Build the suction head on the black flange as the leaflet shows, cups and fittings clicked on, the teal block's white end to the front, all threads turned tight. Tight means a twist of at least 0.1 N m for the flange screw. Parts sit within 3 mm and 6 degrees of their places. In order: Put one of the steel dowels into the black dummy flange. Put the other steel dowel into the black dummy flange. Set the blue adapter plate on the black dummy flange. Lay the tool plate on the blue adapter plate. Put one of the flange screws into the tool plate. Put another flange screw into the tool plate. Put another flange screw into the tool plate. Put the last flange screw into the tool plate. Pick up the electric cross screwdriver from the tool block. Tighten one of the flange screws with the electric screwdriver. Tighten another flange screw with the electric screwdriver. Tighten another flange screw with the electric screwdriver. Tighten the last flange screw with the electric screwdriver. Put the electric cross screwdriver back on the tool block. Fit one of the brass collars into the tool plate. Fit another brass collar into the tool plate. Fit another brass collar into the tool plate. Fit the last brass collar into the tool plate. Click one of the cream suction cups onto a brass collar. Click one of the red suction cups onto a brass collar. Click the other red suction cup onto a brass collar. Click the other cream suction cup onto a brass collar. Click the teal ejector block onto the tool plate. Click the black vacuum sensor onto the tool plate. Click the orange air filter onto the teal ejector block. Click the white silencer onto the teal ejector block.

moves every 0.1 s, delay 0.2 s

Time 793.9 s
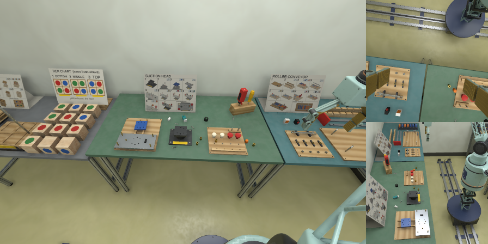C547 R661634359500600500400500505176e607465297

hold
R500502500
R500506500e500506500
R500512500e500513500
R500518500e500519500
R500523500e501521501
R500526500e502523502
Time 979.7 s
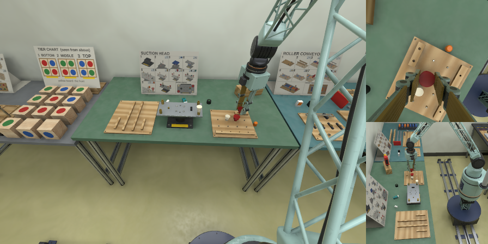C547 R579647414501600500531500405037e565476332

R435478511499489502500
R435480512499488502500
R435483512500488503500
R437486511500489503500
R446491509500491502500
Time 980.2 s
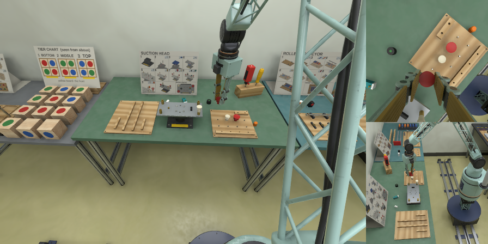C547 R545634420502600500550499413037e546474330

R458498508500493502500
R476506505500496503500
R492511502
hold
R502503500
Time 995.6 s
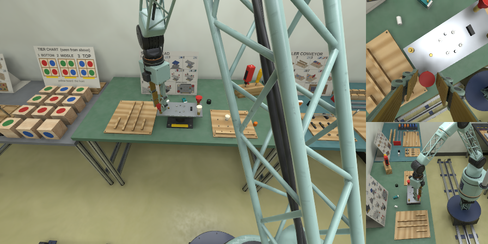C547 R468637405500600500574500432050e509477324

R500491500
R502483500
R507476500500501500500
R519475501499503500500
R539481503499507500500
R556489505499510500500
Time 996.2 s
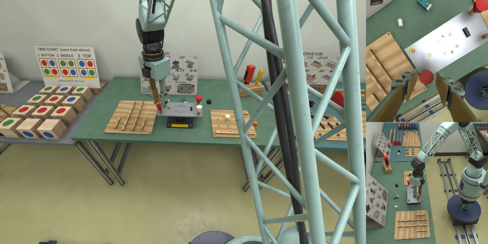C547 R472628405500600500572500431050e513473320

R564493504500511500500
R566495504500512500497
R566496505500512499500
R567497505499512498500
R566499505499511498500
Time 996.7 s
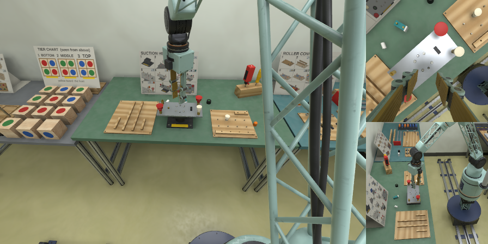C547 R505624408498600500557502418050e531467317

R567501505499511498500
R567503504500512498500
R566504504500512497500
R566505505500512497500
R564509505500511497497
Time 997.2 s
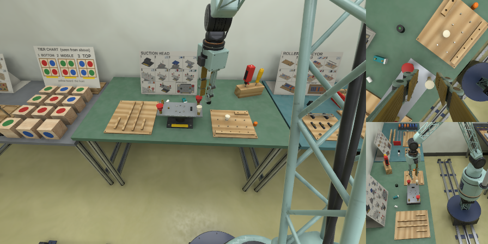C547 R537624410497600500540501408047e548466318

R561519505500510498500
R550532504500509498500
R531548503500506497500
R513554501
R503550500
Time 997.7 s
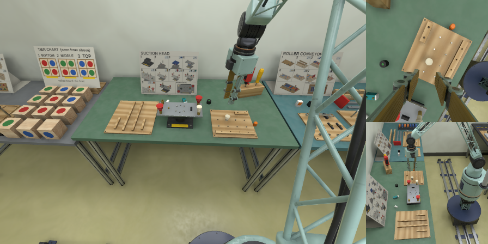C547 R568638412497600499521500402044e562472327

R500539500
R499525500
R499515500
hold
hold
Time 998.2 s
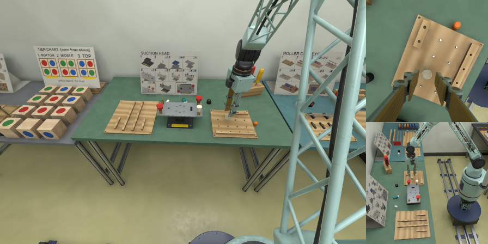C547 R569655412499600499521499402044e563480338

R500500500
hold
R500502500
R500505500
R499511500
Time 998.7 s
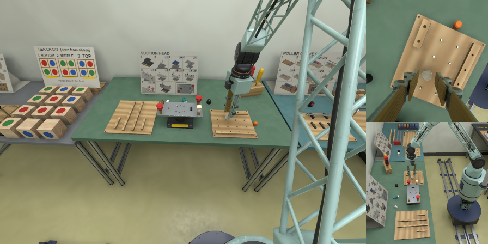C547 R569656412500600500521500402044e562480338

R499517500
R500518500
R500515500
R500510499
hold
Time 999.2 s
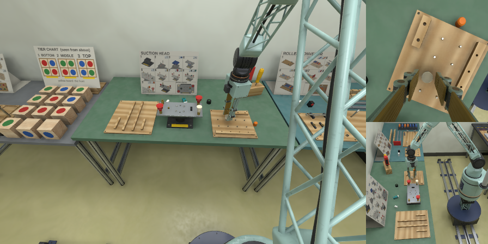C547 R568663412500600499521500402044e563484343

hold
hold
R500500500500500500474
hold
hold
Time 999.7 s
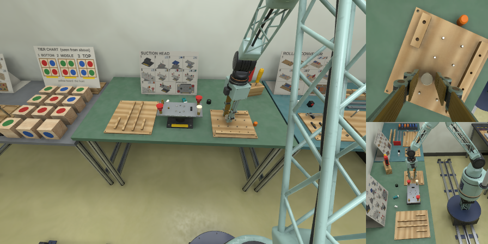C547 R568665412500600500521500402043e563485343

hold
hold
hold
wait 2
R500495500
R500489500
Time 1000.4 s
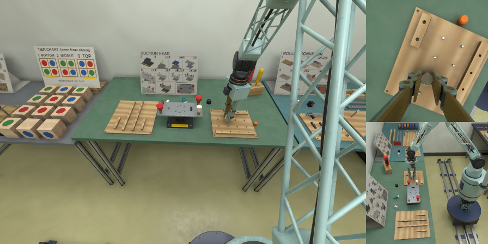C547 R568665412500600500521500402027e563485343

R500481500
R500476500
R500467500
R500458500
R498448500
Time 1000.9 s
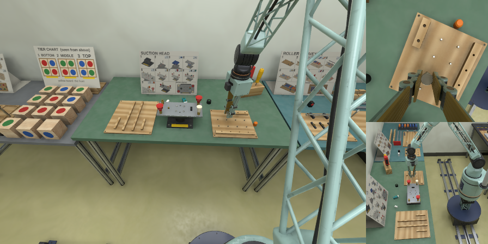C547 R568654412500600501521501402027e562479336

R492442501
R474448504499497500500
R456461507499494500500
R443477509499493500500
R437486510499492500500
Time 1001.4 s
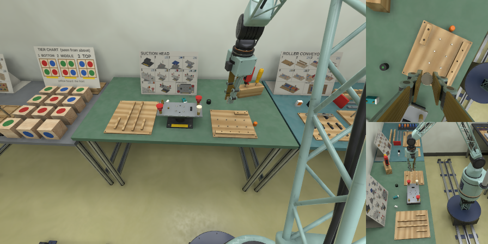C547 R556626414501600501527501404027e556468321

R434494510499491501500
R434497510500492502500
R434499510500492502500
R434499509500492502500
R434501510500492502500
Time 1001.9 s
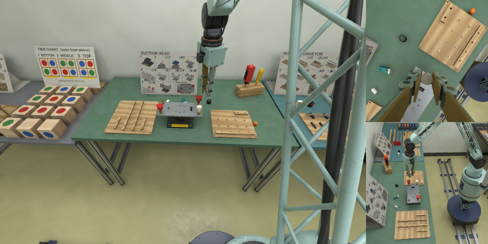C547 R524623418502600500539499408027e539470324

R434503509501491503500
R434505510501491503500
R434506509500492502500
R436507510500492502500
R440509509501492502500
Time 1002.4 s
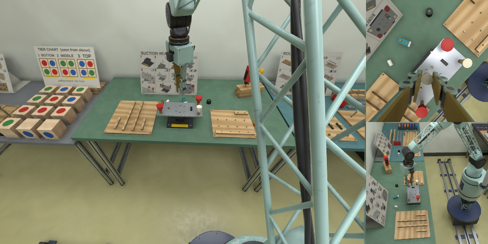C547 R490624423502600499553499415027e521477329

R455515506501494502500
R472522504501497502500
R488521503
R496515501501499503500
R500508500
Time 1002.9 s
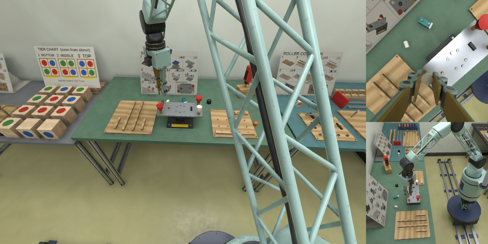C547 R469632426501600499560499420027e509485335

hold
hold
hold
R500501500
R500502500
R500504500
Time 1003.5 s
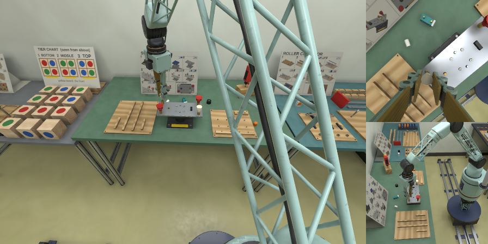C547 R469634426499600500561501421027e510485335

R500505500
R500506500
R500505500
R500505500
R500505500
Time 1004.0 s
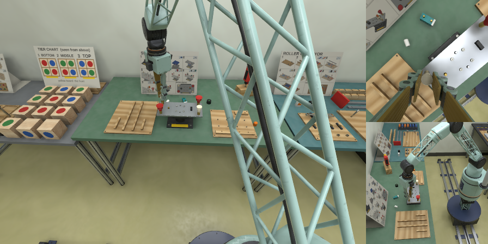C547 R469637426500600500561500421027e509486336

R500504500
R500500500
hold
hold
hold
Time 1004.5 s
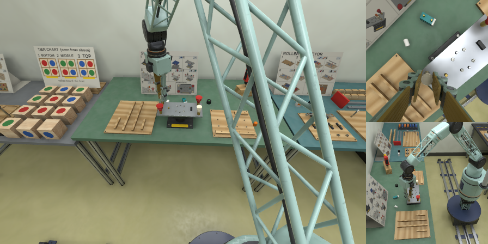C547 R469638426500600500561500421027e509487336

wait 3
R500502500
R500505500
R500507500
R500509500
R500512500499500500500
R500514500
R500500501500500500500
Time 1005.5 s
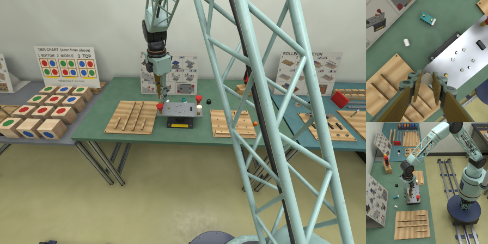C547 R469638426499600500561501421027e509487337

hold
hold
R500500501
hold
hold
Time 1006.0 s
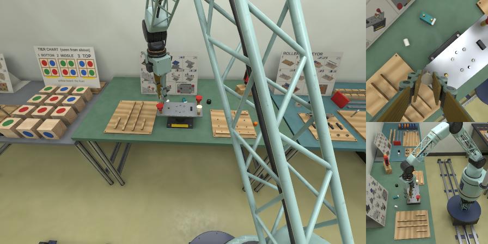C547 R469638426499600500561501421027e509487336

R500499500
R500497500
hold
hold
hold
R500500500
hold
hold
hold
R500500500500500500513
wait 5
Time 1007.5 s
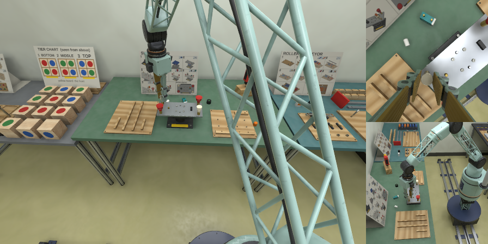C547 R469638426499600500561501421040e509487336

R500497500
R500491500
R503487503499501500504
R509488509499503500500
R518496519500506500514
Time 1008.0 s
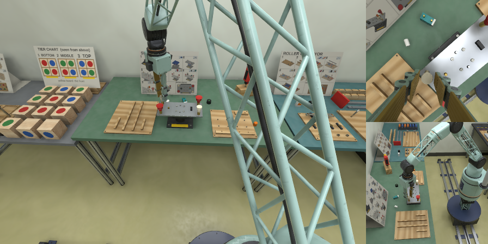C547 R470635426499600500560500420040e510486336

R530507529500509500500
R538519538500512500512
R542528542500513500500
R541531541500513500511
R539533539501512499500
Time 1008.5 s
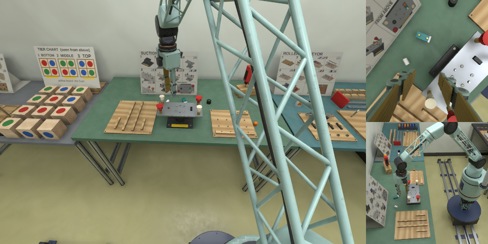C547 R485640442499600499546499411065e517494347

R534534534502511499504
R526532526502508499500
R517528517502505499500
R508520508
R502512502
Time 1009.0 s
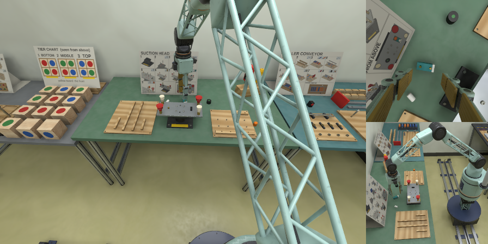C547 R501656458499600497530497404078e524509362

hold
hold
R499499499501501500500
hold
hold
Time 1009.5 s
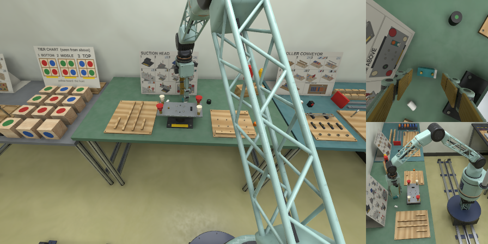C547 R502659458500600499529499404078e524510363

R500505500
R500510500
R500517501
R500519500501501500500
R500518500
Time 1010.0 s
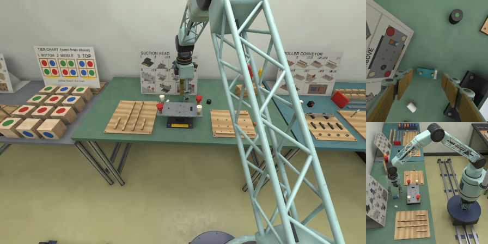C547 R502664458500600499528499404078e524512365

R500512500
R500506500
hold
hold
R500500500500500500466
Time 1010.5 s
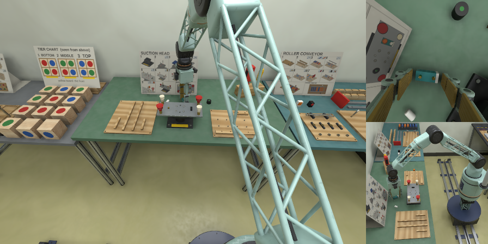C547 R502669458500600500528500404078e523514366

hold
hold
hold
hold
hold
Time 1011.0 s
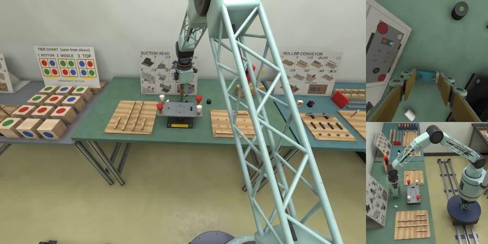C547 R502669458500600500528500404055e523514366

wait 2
R500494500
R500487501
R500477500
R500469500
R500454499
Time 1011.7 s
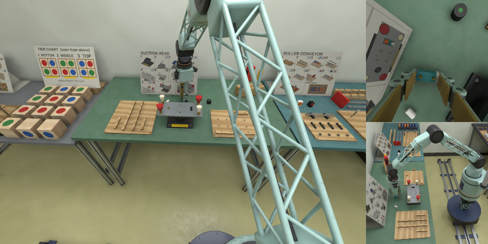C547 R502665458500600500528500404055e524511364

R500445496
R503445482499504500500
R508453465498508500500
R512469448498511500500
R513485438498512499500
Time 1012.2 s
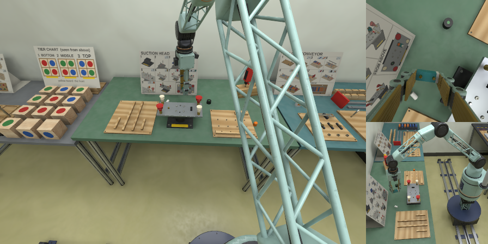C547 R503641453500600501524501403055e527494350

R514499434498513499500
R514505436497513499500
R511510447497511500500
R508512460496508500500
R505514477496505499500
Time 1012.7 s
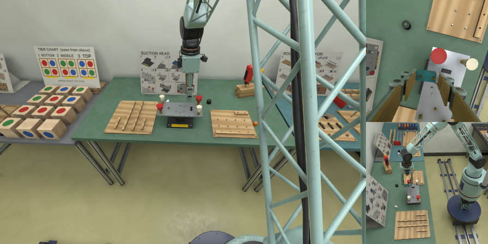C547 R510636422500600503501503400055e531476330

R502514492
R500510499
hold
hold
hold
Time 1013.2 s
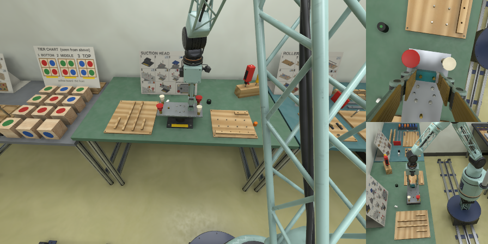C547 R511642413500600499495499400055e531476331

hold
R500501500501500500500
R500503500
R500504500
R500505500
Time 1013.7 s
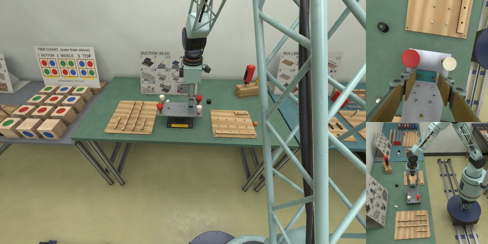C547 R511643413500600500495500400055e531476331

R500505500
R500505500
R500505500
R500505500
hold
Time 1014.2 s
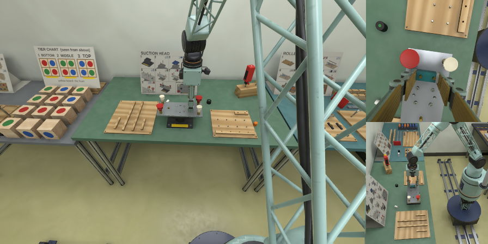C547 R511645413500600500495500400055e530477332

R500500500
hold
hold
hold
hold
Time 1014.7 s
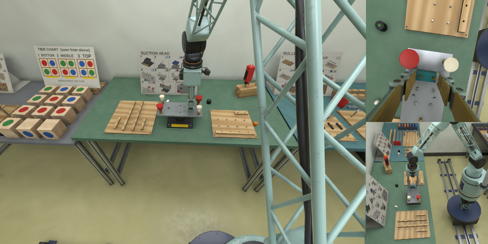C547 R511645413500600500495500400055e530477332

hold
R500501500
R500503500
R500506500
R500508500
R500510500
R500513500
R500500500
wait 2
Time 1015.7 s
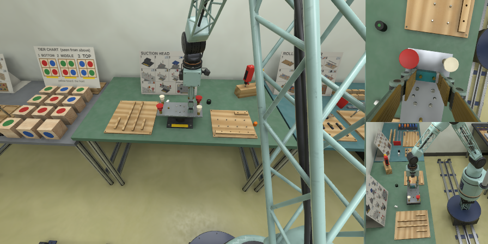C547 R511645413500600500495500400055e530477332

hold
hold
hold
R500498500
R500497501
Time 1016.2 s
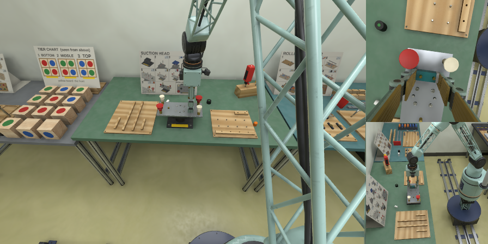C547 R511645413500600500495500400055e530477332

hold
hold
hold
R500500500
hold
hold
hold
R500500500500500500511
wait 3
